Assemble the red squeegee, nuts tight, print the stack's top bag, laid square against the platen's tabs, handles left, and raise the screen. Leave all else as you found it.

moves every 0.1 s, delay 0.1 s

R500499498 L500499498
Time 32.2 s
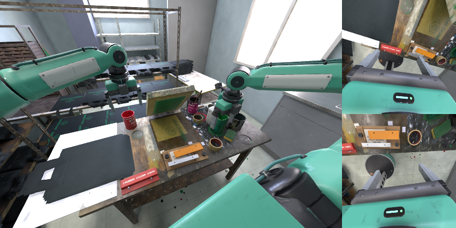C538 R561591347500600500588500547110e638520296 L451574355500600500588500548110e395532282 E472538

E511503
E536509
E568518
E592524
E596525
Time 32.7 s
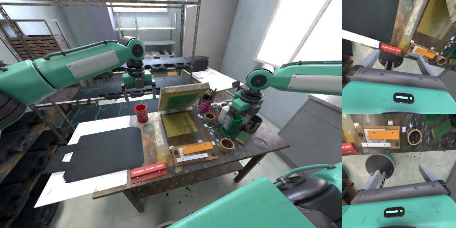C542 R592589327500600500598500521110e652519257 L488573365500600500597500522110e414531309 E488542

E577520
hold
hold
hold
hold
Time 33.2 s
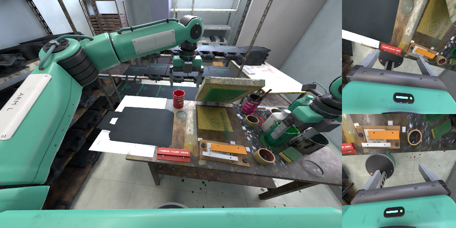C545 R611588307500600500600500500110e655517226 L517571365500600500600500501110e433529326 E500545

hold
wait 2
L488501493
L476504486
L464506479
L458507476
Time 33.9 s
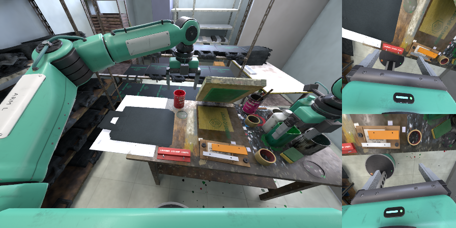C545 R611588306500600500600500500110e655517225 L509573360500600500600500501110e423531326 E500545

L455508474e453504491
L457508474e455504489
R500499499 L464507478e462504489
L473505484
L485502491
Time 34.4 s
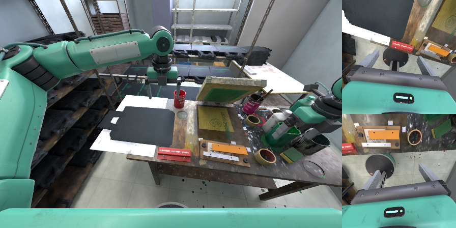C545 R612588307500600500600500500110e655517225 L490577349500600500600500501110e403533321 E500545

L494500496
hold
hold
hold
hold
L498499498
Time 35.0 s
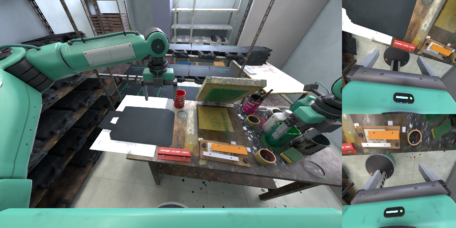C545 R611588307500600500600500500110e655517225 L489577348500600500600500501110e401533320 E500545

L498499498
L498499498
hold
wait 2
B507496494
B521490483
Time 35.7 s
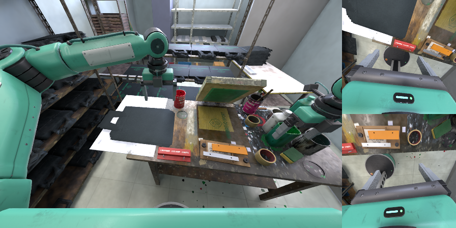C545 R612588307500600500600500500110e656518226 L489577348500600500600500501110e401533321 E500545

B534483472
B541479466
B540479467
B532484473
B517491485
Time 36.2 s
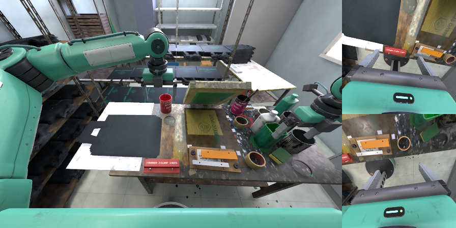C545 R611589306499600500600501500110e654517223 L489578348499600499600501501110e400533318 E500545

hold
hold
L497498498
hold
hold
